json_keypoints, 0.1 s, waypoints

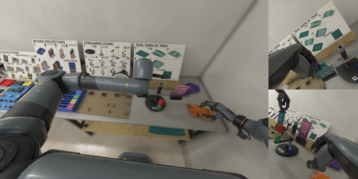R 433 -402 186, 32 49 -81, 82 28 49, 37, tips 17 20 123, 26 73 124, 6 73 125, -13 40 66. L 525 -15 316, 10 -3 -99, -99 -6 -10, 10, tips 16 -32 123, 24 -58 125, 6 -59 124, -14 -43 56. Head 6 50. Camera 127 8 707, 64 7 -77, 10 -99 0
{"right": {"points": [394.5, -460.9, 283.9, 409.3, -410.5, 172.3, 455.9, -394.4, 200.2], "thumb": [17.0, 20.1, 123.2], "index": [25.9, 73.3, 124.3], "middle": [5.6, 73.1, 124.7], "ring": [-13.1, 40.2, 66.4]}, "left": {"points": [513.3, -11.2, 435.1, 510.4, -16.1, 314.3, 539.8, -14.4, 317.1], "thumb": [16.2, -32.5, 122.8], "index": [24.5, -58.0, 124.7], "middle": [5.6, -59.0, 123.7], "ring": [-13.5, -42.6, 56.3]}, "head": [0.102, 0.873]}

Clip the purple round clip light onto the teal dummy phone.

{"right": {"points": [395.7, -459.9, 284.7, 409.7, -410.2, 172.7, 456.4, -393.7, 200.2], "thumb": [16.3, 19.3, 123.4], "index": [25.8, 73.2, 124.3], "middle": [5.6, 73.9, 124.7], "ring": [-13.2, 40.0, 66.2]}, "left": {"points": [512.7, -3.0, 426.9, 514.8, -10.7, 306.8, 534.7, -9.5, 308.7], "thumb": [21.8, -68.1, 105.2], "index": [22.5, -37.7, 115.5], "middle": [5.6, -42.4, 114.8], "ring": [-13.4, -42.3, 56.7]}, "head": [0.096, 0.873]}
